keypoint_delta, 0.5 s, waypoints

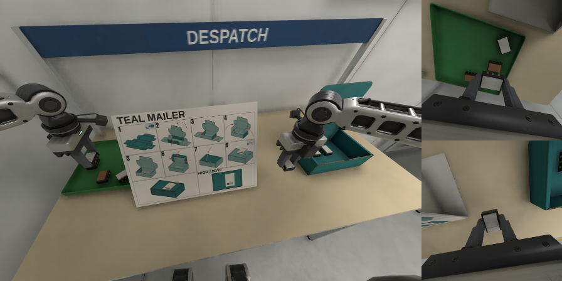R 253 385 275, -1 100 0, 98 1 18, 33. L -399 372 284, -9 100 -1, 20 1 -98, 45. Base. Head -3 46. Camera 1310, 0 72 70, 100 0 0

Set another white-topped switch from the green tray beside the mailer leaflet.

R638491557513501502487500498 L608470394497499510503500485 B500500500 E500500
